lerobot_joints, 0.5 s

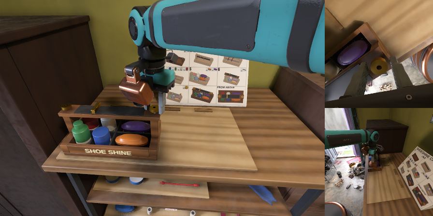R joints -53 9 88 0 82 -121, 479 554 965, 0 0 -100, -11 -99 0, 41. Camera 98 366 1245, 77 32 -55, 38 -92 -1
{"j1.pos": -53.0, "j2.pos": 9.3, "j3.pos": 88.3, "j4.pos": -0.2, "j5.pos": 82.0, "j6.pos": -120.8, "grip.pos": 37}

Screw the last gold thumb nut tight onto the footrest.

{"j1.pos": -53.1, "j2.pos": 9.4, "j3.pos": 88.2, "j4.pos": -0.4, "j5.pos": 82.3, "j6.pos": -148.7, "grip.pos": 1}
